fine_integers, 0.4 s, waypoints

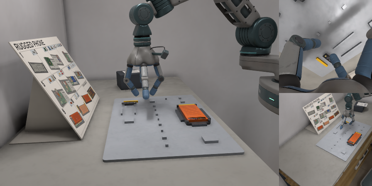R 588 27 66, 0 0 -100, 99 11 0, 36, tips 0 -28 158, 124 0 138, 0 28 157, -122 0 140. Camera 524 933 286, 9 -97 -24, -100 -8 -4
58827,2743,6578,20939,23392,-71,3619,0,-2759,15765,12370,0,13824,0,2760,15748,-12187,0,13955

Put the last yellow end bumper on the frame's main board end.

58942,1581,6703,20929,23372,-69,4138,0,-3047,15763,12379,0,13823,0,3039,15754,-12377,0,13771
